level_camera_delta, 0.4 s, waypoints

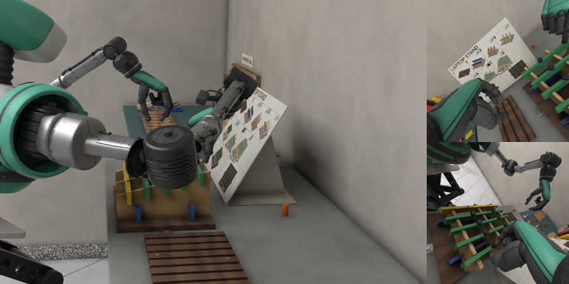R -20 380 1457, -2 100 4, -70 -4 71, 10, tips 15 29 124, 15 63 125, 6 44 74, -10 40 66, -21 39 60. L -156 341 1733, 5 100 -1, -99 4 -10, 23, tips 15 -28 125, 24 -66 125, 7 -66 125, -10 -40 66, -21 -39 60. Base. Camera 531, 1 23 97, 100 -3 0

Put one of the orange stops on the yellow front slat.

R504520498496500499507t500500500i499513502m500500500r500500500l500500500 L504501501500500500499t500500500i500500501m500500500r500500500l500500500 B500500500
